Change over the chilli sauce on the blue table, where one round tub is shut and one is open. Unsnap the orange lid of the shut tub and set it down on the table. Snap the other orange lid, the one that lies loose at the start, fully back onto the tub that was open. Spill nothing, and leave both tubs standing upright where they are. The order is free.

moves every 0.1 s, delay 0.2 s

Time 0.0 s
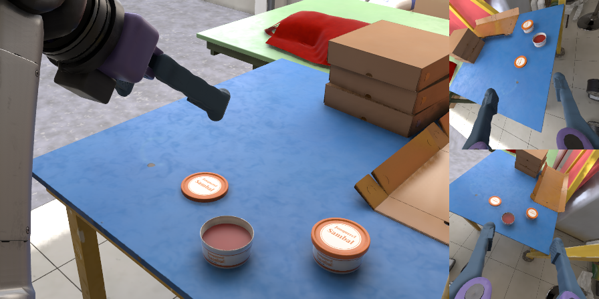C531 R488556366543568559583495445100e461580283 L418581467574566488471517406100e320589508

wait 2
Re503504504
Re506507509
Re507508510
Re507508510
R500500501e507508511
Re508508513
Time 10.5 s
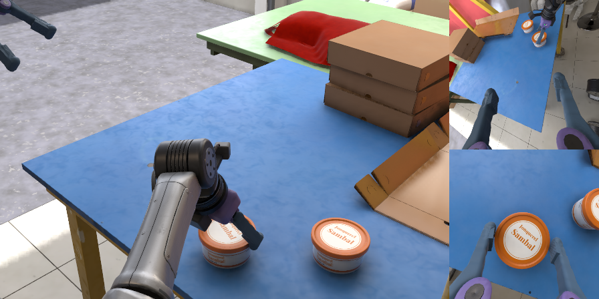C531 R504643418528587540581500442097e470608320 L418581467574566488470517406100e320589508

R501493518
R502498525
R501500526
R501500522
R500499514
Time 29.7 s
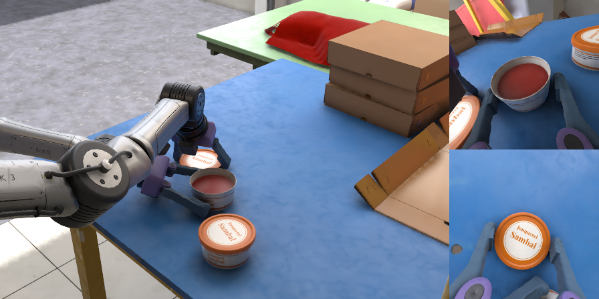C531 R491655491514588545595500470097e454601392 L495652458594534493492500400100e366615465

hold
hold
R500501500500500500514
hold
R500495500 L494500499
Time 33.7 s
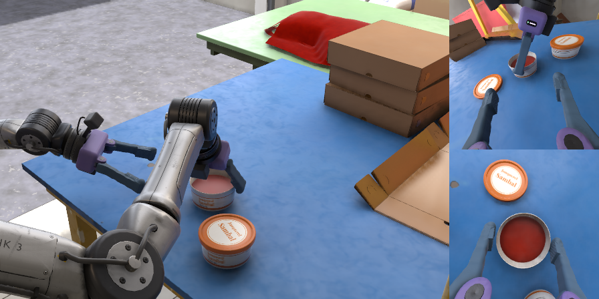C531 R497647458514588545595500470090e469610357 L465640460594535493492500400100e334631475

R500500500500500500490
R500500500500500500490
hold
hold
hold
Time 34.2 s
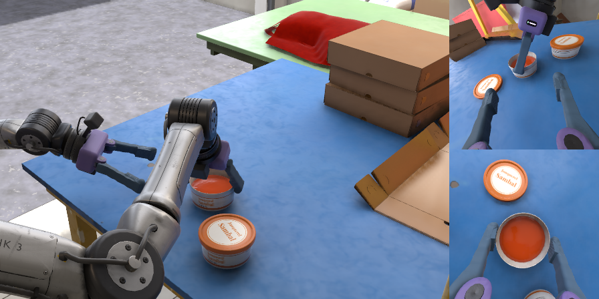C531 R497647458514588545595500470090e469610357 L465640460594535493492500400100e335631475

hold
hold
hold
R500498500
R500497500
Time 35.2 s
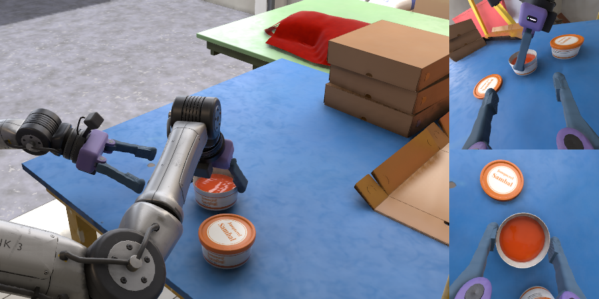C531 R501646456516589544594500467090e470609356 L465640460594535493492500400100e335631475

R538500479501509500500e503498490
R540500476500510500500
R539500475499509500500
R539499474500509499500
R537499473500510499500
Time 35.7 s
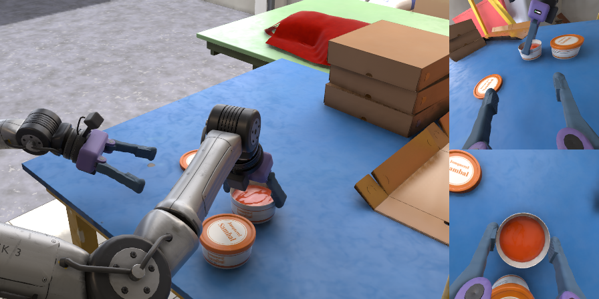C531 R521646444522589541588500452090e472607351 L465640460594535493492500400100e334630475

R535499470500510500500
R534499469500509500500
R534500468500509499500
R532500469500509499500
R528499471500509500500
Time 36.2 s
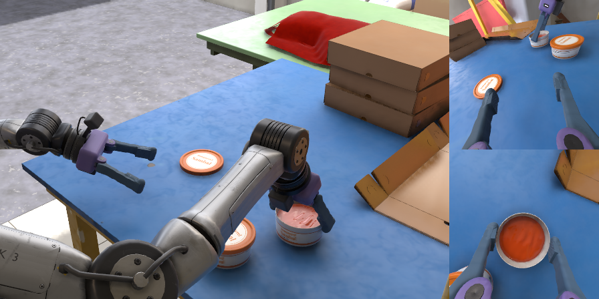C531 R541646428529588537578500437090e475603345 L465640460594535493492500400100e334630475

R522499476500507500500
R515501483500505500500
R509503490
R504503496
R501502498
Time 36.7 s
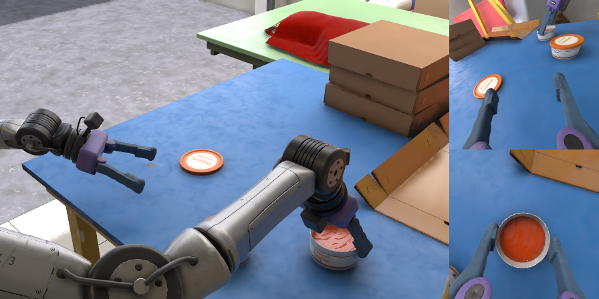C531 R551646416533588533570500429090e476601342 L465640460594535493492500400100e334630475

hold
R499501500
hold
R500501500500501500500
R500501500
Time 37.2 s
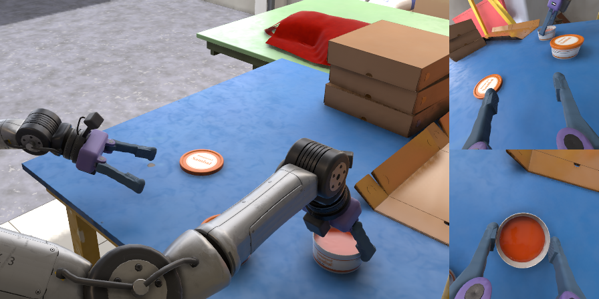C531 R552647416533588533570500429090e476601342 L465640460594535493492500400100e334630475

R500501500500500500500
hold
hold
hold
hold
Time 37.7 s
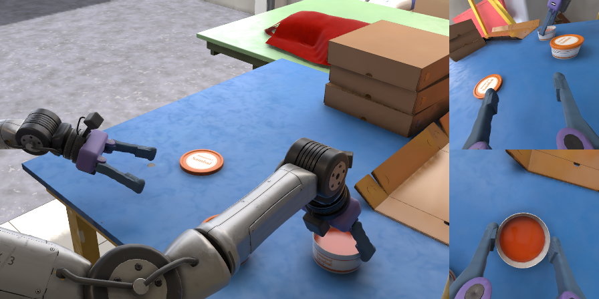C531 R552647416534588533570500429090e476601342 L465640460594535493492500400100e334630475

hold
R500501500500500500514
hold
hold
hold
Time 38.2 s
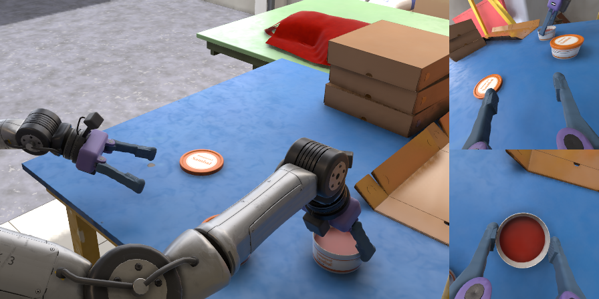C531 R552647416534588533570500429092e476601342 L465640460594535493492500400100e334630475

hold
R500494501
R500486500
R499474499
R497464498e504492496
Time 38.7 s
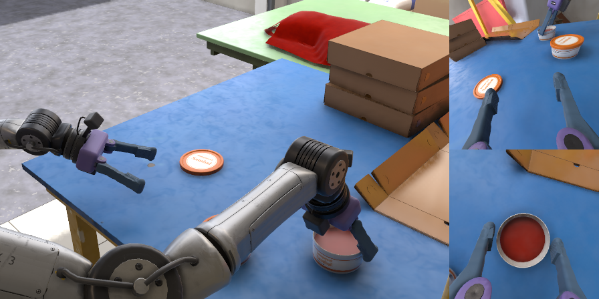C531 R552644416534588533570500429100e476601342 L465640460594535493492500400100e334630475

R492461496
R487463493
R486469492
R489478494
R494489497
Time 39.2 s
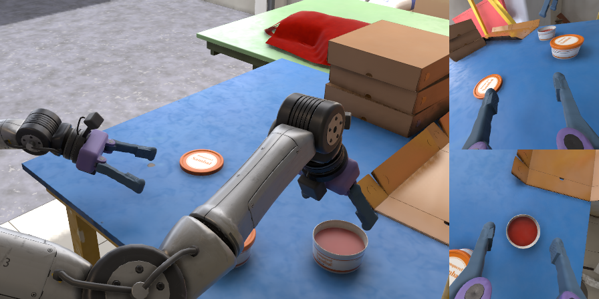C531 R547625413534588533570499429100e478596336 L465640460594534493492500400100e334630475

R498496499
hold
hold
hold
hold
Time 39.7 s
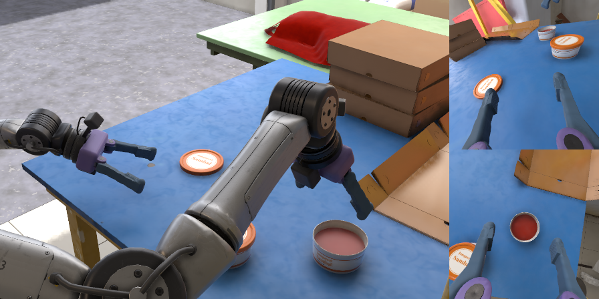C531 R545622412534588533570500429100e478596335 L465640460594535493492500400100e334630475

hold
hold
hold
hold
hold
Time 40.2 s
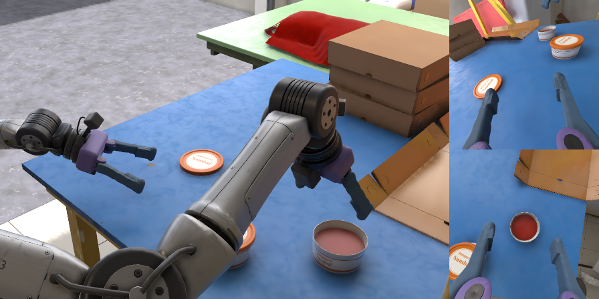C531 R545622412534588533570500429100e479596335 L465640460594535493492500400100e334630475

hold
hold
hold
hold
hold
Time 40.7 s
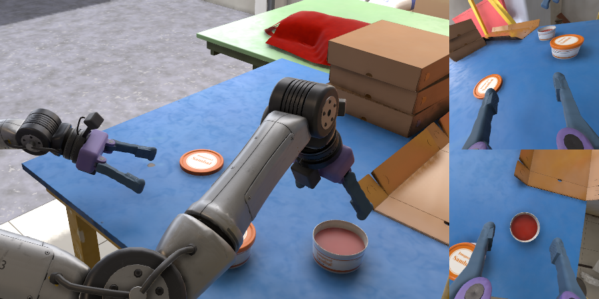C531 R545622412534588533570500429100e479596335 L465640460594535493492500400100e335630475

hold
hold
hold
hold
hold
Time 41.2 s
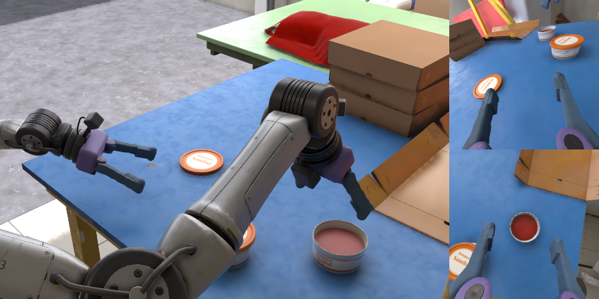C531 R545622412534588533570500429100e479596335 L465640460594535493492500400100e335630475

done
